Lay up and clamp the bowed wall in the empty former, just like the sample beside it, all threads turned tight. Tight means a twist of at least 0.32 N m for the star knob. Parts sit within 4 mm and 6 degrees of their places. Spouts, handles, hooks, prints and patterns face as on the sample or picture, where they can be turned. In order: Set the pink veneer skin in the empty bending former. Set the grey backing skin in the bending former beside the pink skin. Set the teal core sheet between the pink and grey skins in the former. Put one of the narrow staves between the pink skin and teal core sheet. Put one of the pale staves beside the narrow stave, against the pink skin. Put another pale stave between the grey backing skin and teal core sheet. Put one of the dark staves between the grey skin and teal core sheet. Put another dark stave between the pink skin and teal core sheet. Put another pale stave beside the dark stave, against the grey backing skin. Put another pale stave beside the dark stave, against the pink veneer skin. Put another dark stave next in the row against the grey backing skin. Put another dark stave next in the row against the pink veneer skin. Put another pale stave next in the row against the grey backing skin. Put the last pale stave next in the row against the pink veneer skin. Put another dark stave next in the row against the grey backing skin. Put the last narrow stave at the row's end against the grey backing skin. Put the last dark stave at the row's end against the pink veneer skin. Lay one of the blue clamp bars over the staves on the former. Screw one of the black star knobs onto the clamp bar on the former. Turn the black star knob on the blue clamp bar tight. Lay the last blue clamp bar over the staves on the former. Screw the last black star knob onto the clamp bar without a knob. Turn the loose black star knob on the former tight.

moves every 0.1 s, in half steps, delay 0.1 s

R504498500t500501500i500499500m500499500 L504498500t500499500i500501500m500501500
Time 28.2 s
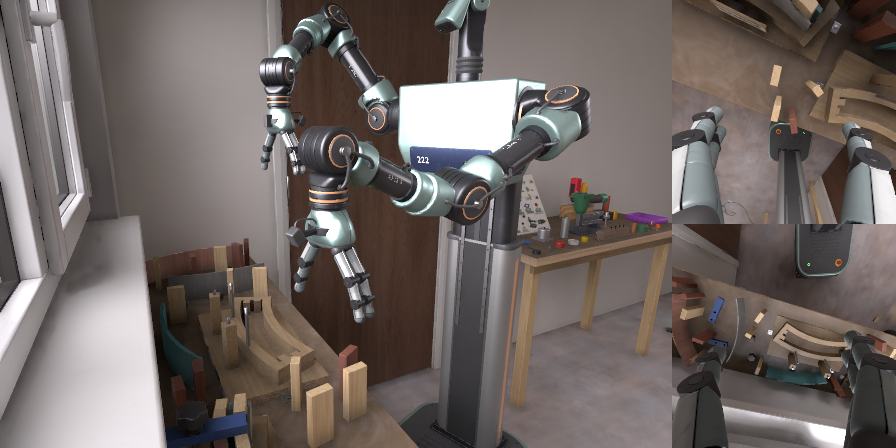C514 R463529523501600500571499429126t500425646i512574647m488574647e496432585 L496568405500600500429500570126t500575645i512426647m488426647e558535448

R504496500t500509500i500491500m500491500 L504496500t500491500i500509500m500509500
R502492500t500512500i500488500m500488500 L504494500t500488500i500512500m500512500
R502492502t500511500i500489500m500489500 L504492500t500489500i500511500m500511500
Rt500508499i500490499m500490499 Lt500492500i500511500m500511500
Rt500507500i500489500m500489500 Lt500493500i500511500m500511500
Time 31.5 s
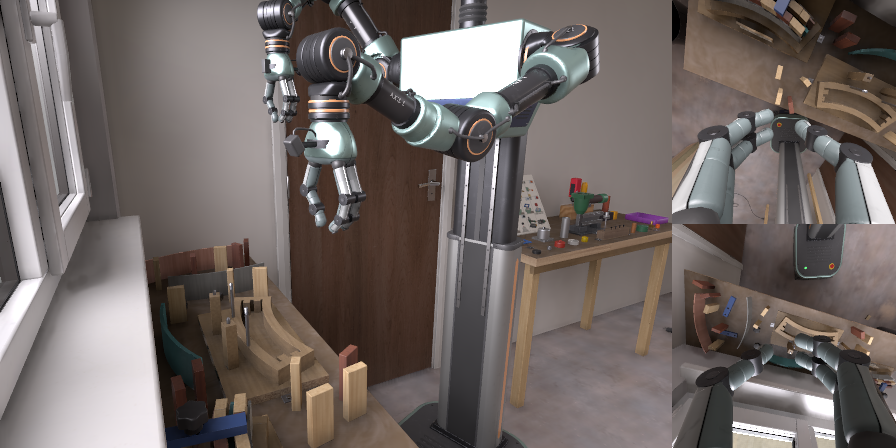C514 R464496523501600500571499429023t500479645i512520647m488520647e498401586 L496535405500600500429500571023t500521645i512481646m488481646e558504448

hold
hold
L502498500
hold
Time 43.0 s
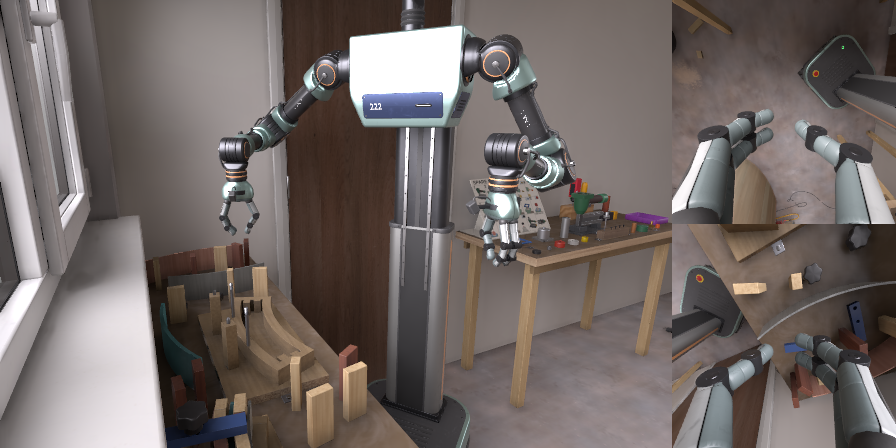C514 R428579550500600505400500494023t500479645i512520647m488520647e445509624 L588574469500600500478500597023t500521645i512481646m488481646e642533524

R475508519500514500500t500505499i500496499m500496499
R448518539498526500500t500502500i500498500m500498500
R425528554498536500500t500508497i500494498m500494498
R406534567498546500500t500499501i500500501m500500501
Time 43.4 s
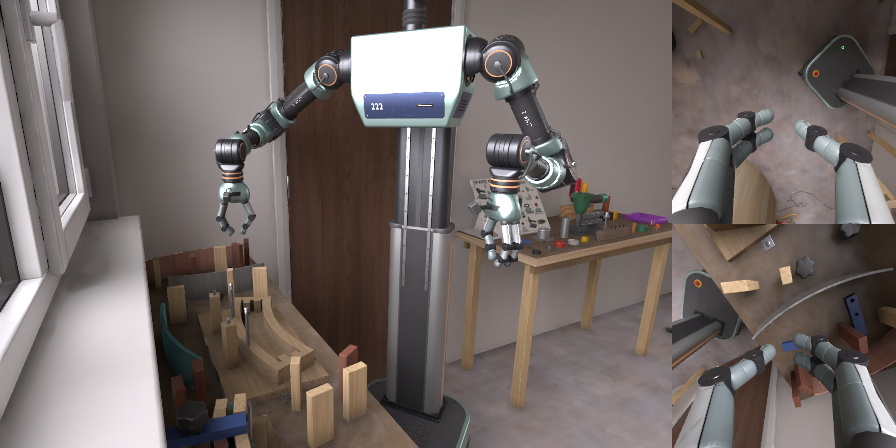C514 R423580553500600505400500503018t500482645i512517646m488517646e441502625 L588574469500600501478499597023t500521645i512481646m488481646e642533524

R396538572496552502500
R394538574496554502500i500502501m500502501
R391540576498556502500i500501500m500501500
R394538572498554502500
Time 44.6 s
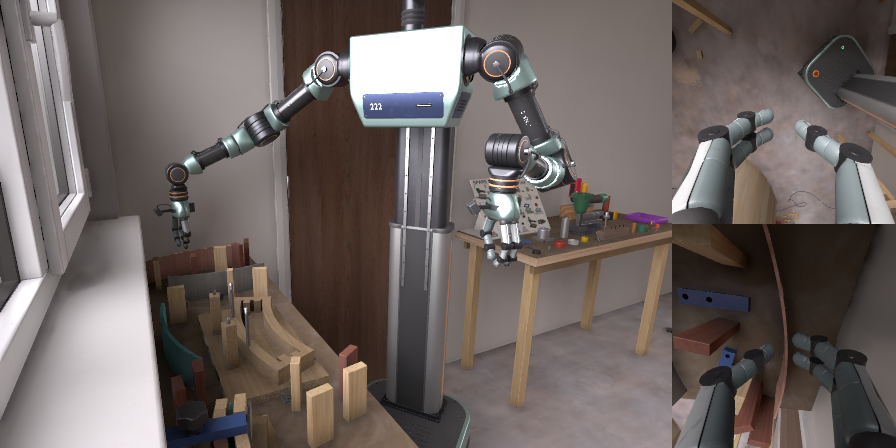C514 R370601588501600500441500580019t500482646i512517647m488517647e437507612 L588574469500600501478499597023t500521645i512481646m488481646e642533524

hold
hold
hold
hold
R502496498
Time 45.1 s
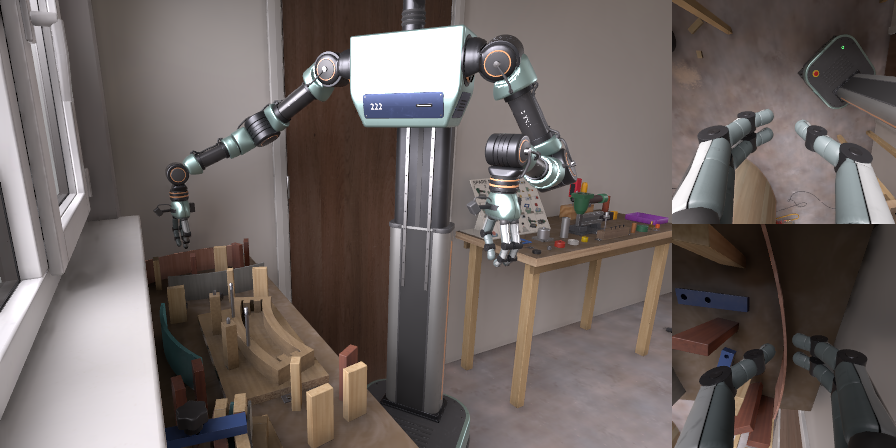C514 R370601588500600500440500580019t500482646i512517647m488517647e438507612 L588574469500600501478499597023t500521645i512481646m488481646e642533524

hold
hold
R502498502
hold
R502502502
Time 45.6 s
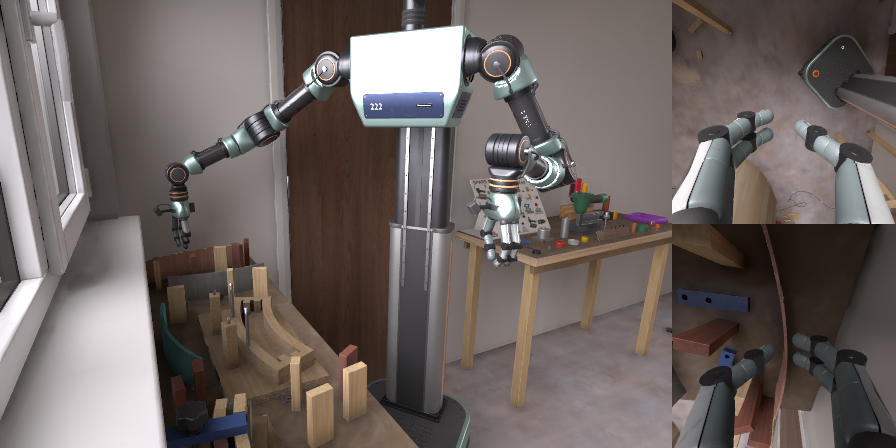C514 R370601588500600500440500580019t500482646i512517647m488517647e437507612 L588574469500600501478499597023t500521645i512481646m488481646e642533524

R504508500
R504512502
R504512502
R502516504500502500500
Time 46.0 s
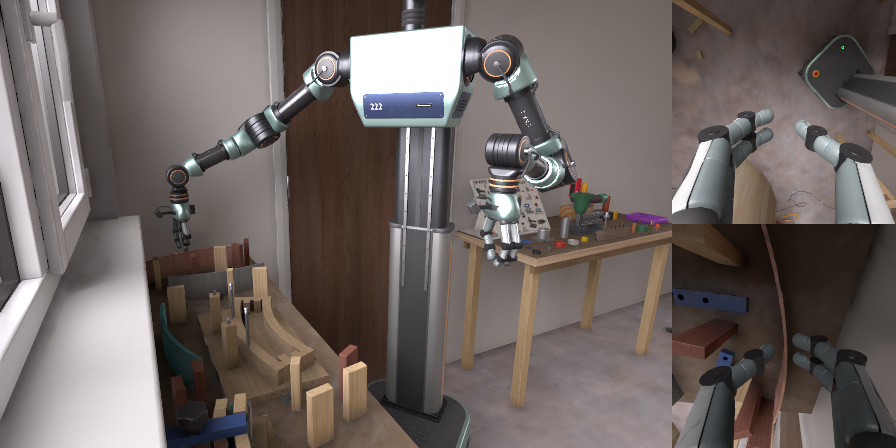C514 R370603589500600500440500580019t500482646i512517647m488517647e438508611 L588574469500600501478499597023t500521645i512481646m488481646e642533524

R502522504
R502526502t500503499i500498499m500498499
R502528500t500508497i500495498m500495498
R502520500t500503499i500498500m500498500
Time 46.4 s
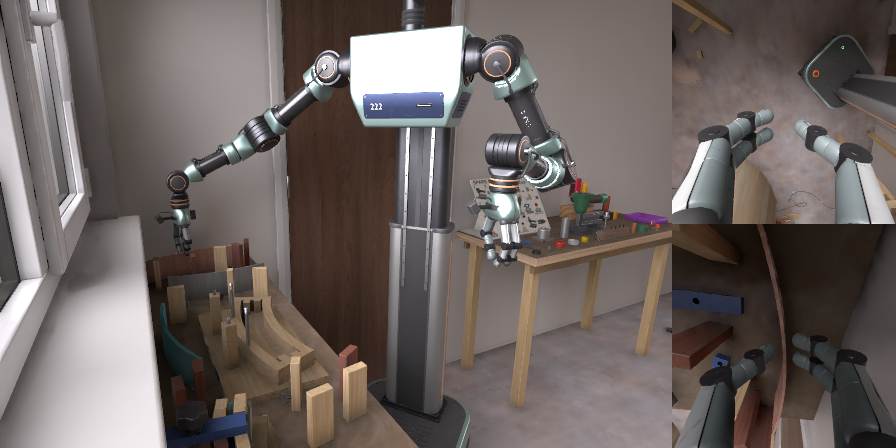C514 R370608589500600500441500581017t500483645i512517646m488517646e438511606 L588574469500600501478499597023t500521645i512481646m488481646e642533524

Rt500507498i500495499m500495499
R502500502t500510496i500492497m500492497
Rt500496502i500501501m500501501
Rt500500503i500499502m500499502
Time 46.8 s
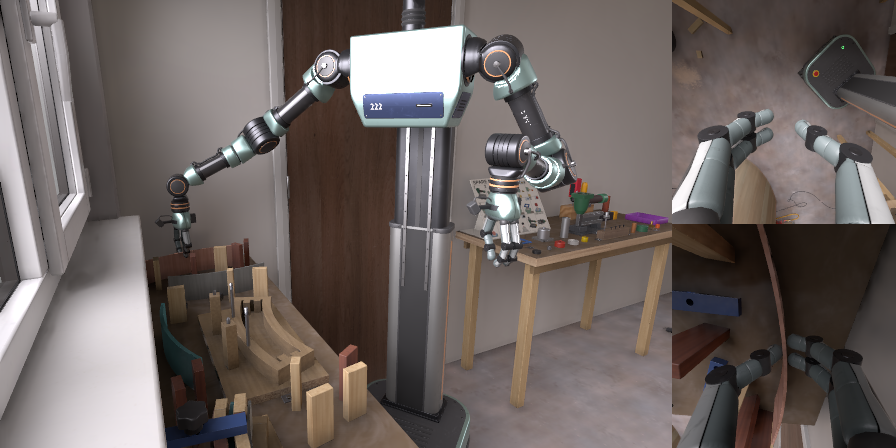C514 R370610589500600500441500581001t500492642i512510644m488510644e438513603 L588574469500600501478499597023t500521645i512481646m488481646e642533524

Rt500498501i500502501m500502501
Rt500510495i500493497m500493497
Rt500503500i500497500m500497500
hold
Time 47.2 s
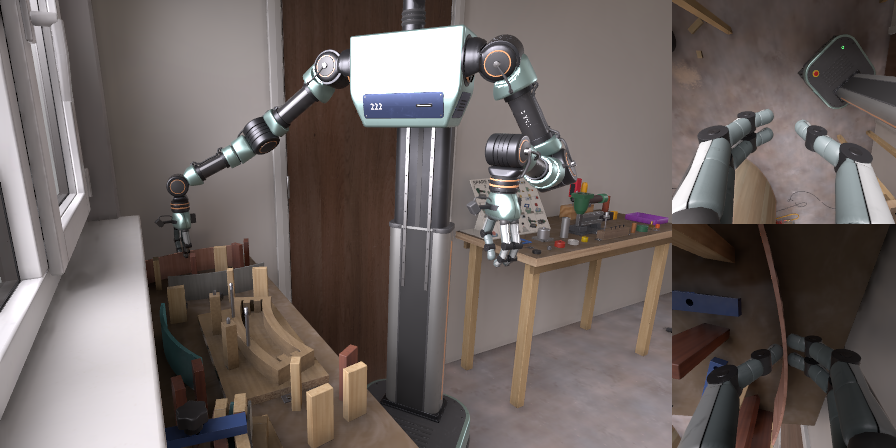C514 R370610589500600500441500581001t500492643i512510645m488510645e438513603 L588574469500600501478499597023t500521645i512481646m488481646e642533524

Rt500501500i500499500m500499500
Rt500510494i500493496m500493496
Rt500517489i500487493m500487493
Rt500516491i500488494m500488494
Rt500516492i500487495m500487495
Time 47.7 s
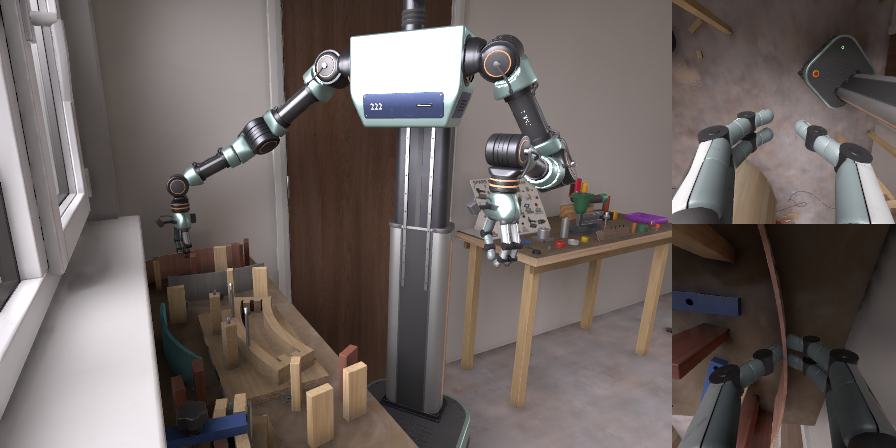C514 R370610589500600500441500581000t500493643i512509645m488509645e438513603 L588574469500600501478499597023t500521645i512481646m488481646e642533524

hold
hold
Ri500487494
hold
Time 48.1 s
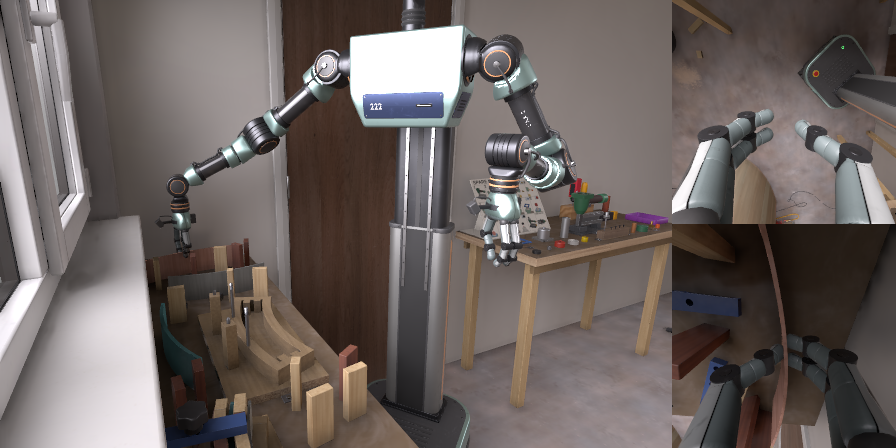C514 R370610589500600500441500581000t500493643i512509645m488508645e438513603 L588574469500600501478499597023t500521645i512481646m488481646e642533524

hold
R502496502
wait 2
R504480500
R504460498500498500500
R508428492500496502500
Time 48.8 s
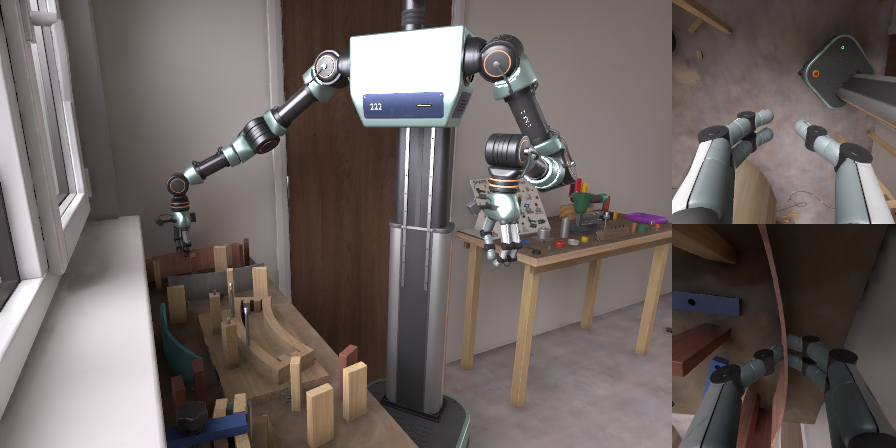C514 R370608589500600500441500581000t500493643i512508645m488508645e438512604 L588574469500600501478499597023t500521645i512481646m488481646e642533524

R513404483498494502500
R521396475498492500500
R524396467500490498500
R531420456500486498500
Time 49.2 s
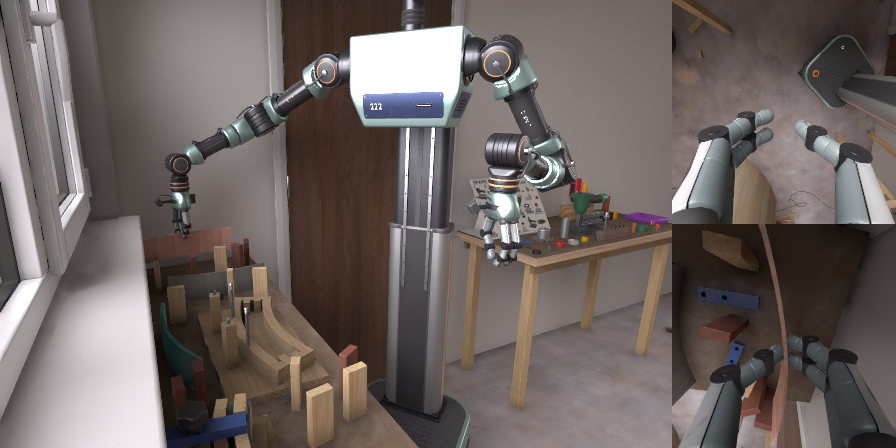C514 R372590585499600500437499578000t500493643i512508645m488508645e436500619 L588574469500600500478499597023t500521645i512481646m488481646e642533524

R537446444500482500500
R553468423498476500500
R564478402498468500500
R573482388498464500500
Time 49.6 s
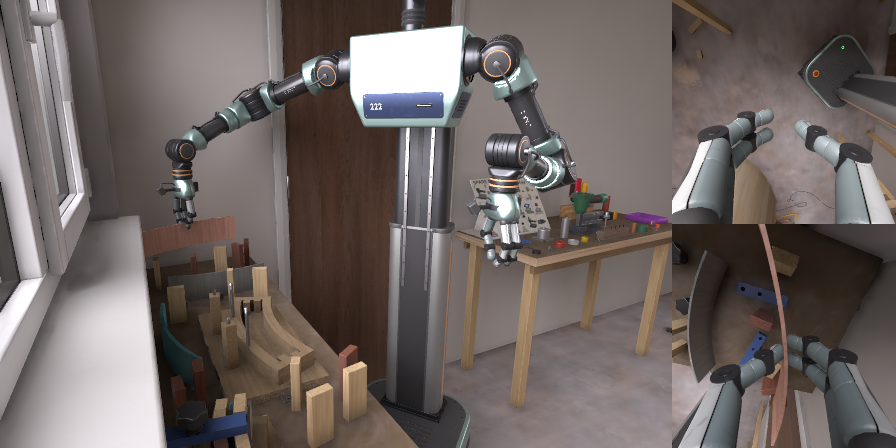C514 R381580572499600500427499568000t500493643i512509645m488508645e432486623 L588574469500600501478499597023t500521645i512481646m488481646e642533524

R579482380500460502500
R577482382500462502500
R579484376498460502500
R577484376498460500500
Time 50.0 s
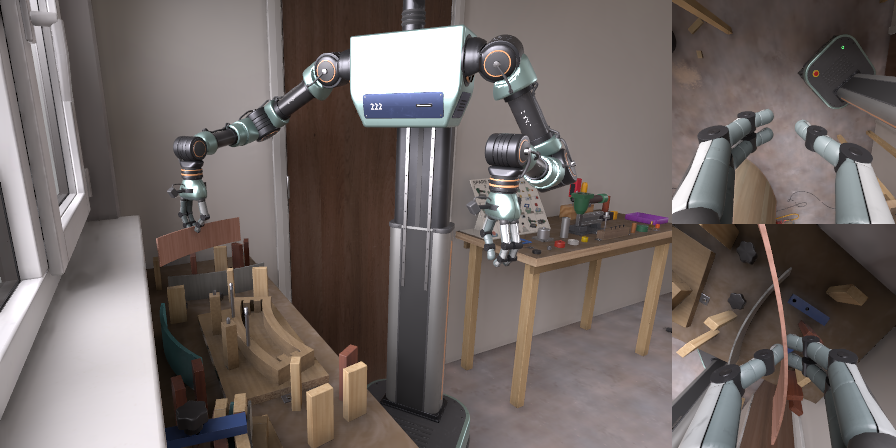C514 R396577548498600499411499546000t500493644i512508645m488508645e437503617 L588574469500600500478499597023t500521645i512481646m488481646e642533524

R577484380500462502500
R577484382500462502500
R579484382500462502500
R577482382498462500500
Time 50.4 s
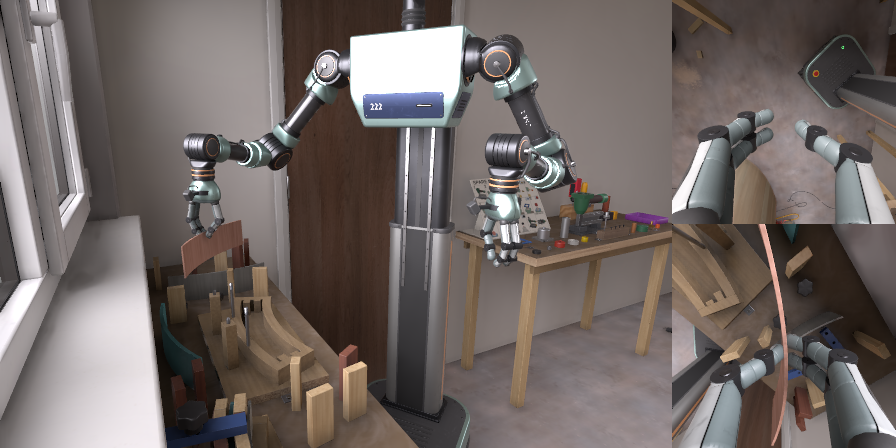C514 R412575522498600498402498519000t500493644i512508645m488508645e449525596 L588574469500600501478499597023t500521645i512481646m488481646e642533524

R577484382498462500500
R577486380498462500500
R579488378500460502500
R577490382498462502500
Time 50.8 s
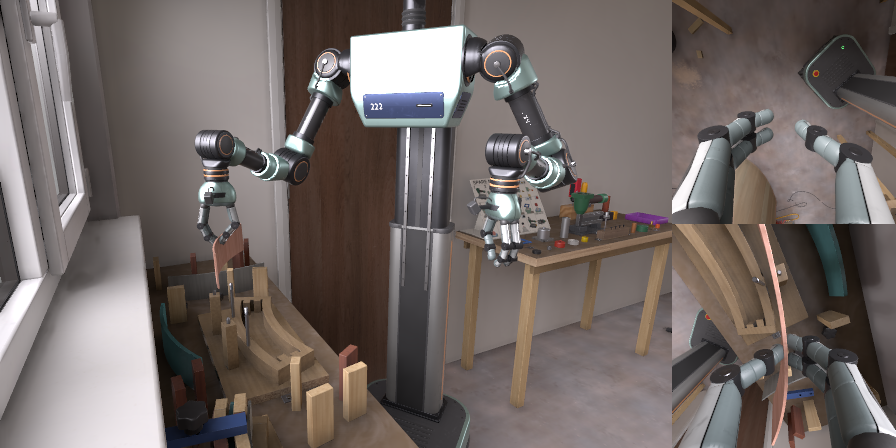C514 R428572498498600497400498492000t500493644i512508645m488508645e464534570 L588574469500600501478499597023t500521645i512481646m488481646e643533524

R577492382498462502500
R568496396498464502500
R557500411498470500500
R542522434498478500500
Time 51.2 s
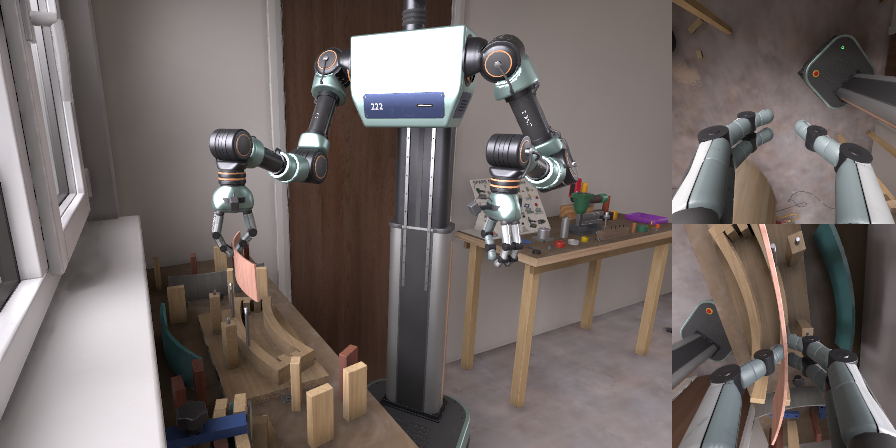C514 R443571474498600496406497466000t500493644i512508645m488508645e479532547 L589574469500600501478499597023t500521645i512481646m488481646e643533524

R529544454498484500500
R522574467498488500500
R518588471498490500500
R515580481498492500500
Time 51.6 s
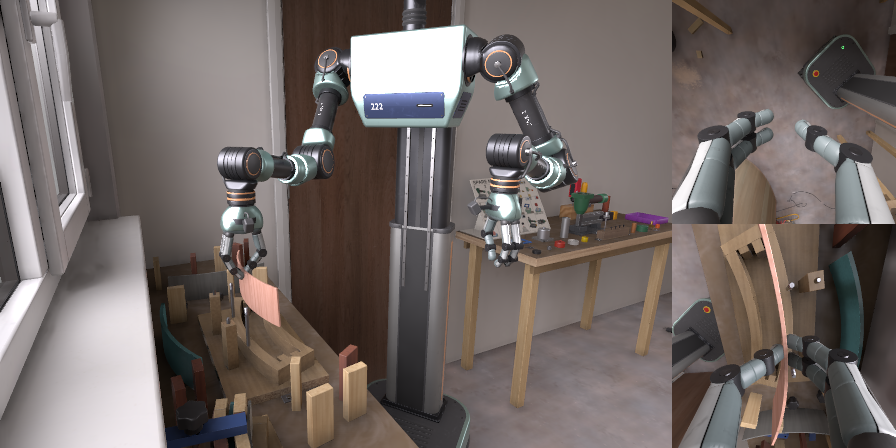C514 R449582464499600495410497456000t500493644i512508645m488508645e484528539 L588574469500600501478499597023t500521645i512481646m488481646e643533524

R511558489
R504526496
hold
R500498504
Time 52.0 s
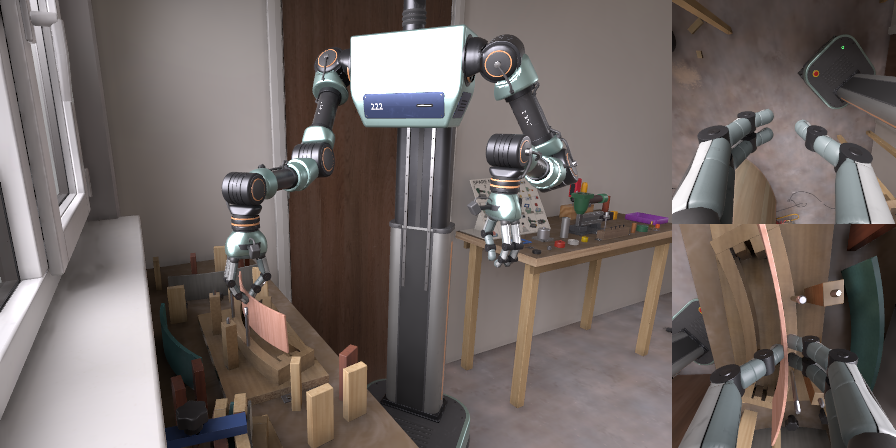C514 R451593461499600495412497453000t500493644i512508645m488508645e484526537 L588574469500600501478499597023t500521645i512481646m488481646e643533524

R500498504500500500500
hold
hold
R502500502500500502500
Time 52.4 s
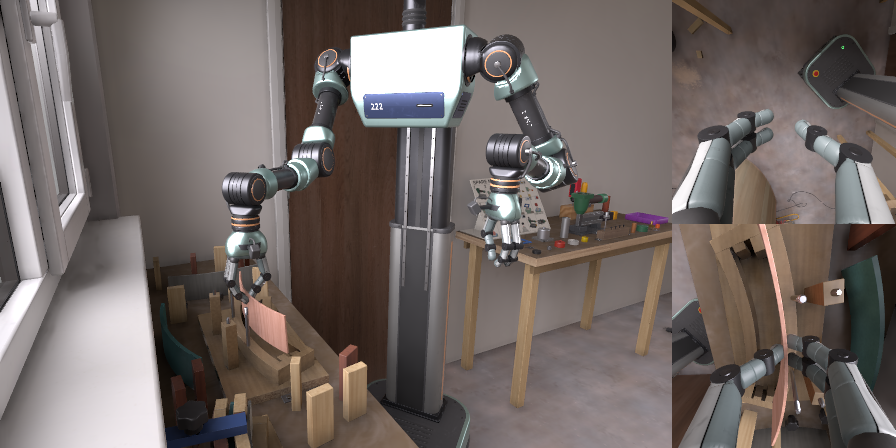C514 R451593462499600495412497453000t500493644i512508645m488508645e484526537 L589574469500600501478499597023t500521645i512481646m488481646e643533524

R504504504498500504500
R506508504498498504500
R504510504
R502510504
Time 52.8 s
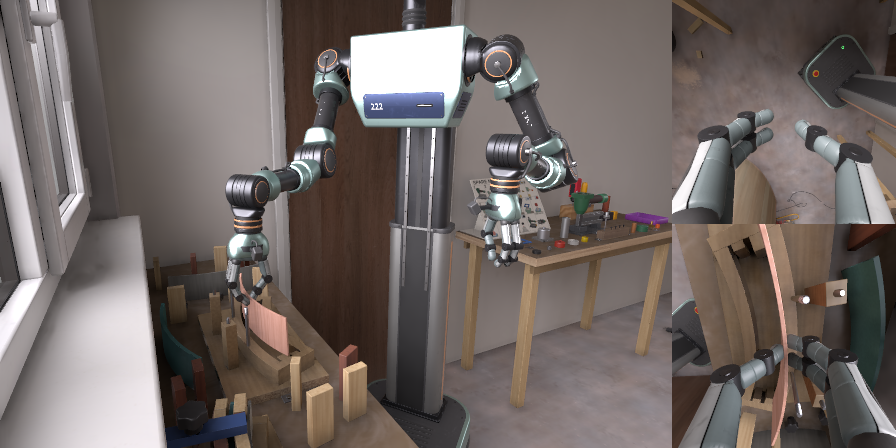C514 R451594462497600494412494452000t500493644i512508645m488508645e485527538 L588574469500600501478499597023t500521645i512481646m488481646e643533524

R498510502
R496506500
R492504500
R492500504498502500500
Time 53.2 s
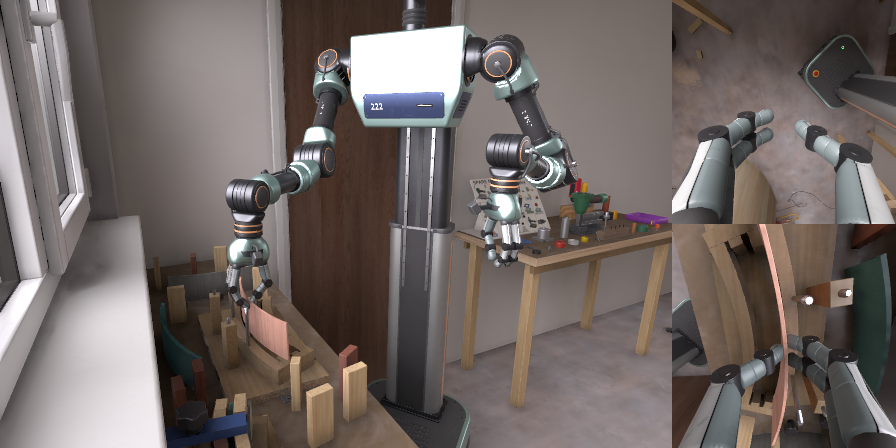C514 R451597462497600494412494452000t500493644i512508645m488508645e485527538 L588574469500600501478499597023t500521645i512481646m488481646e643533524

R494498508
R495498512500504500500
R493496514
R493496514
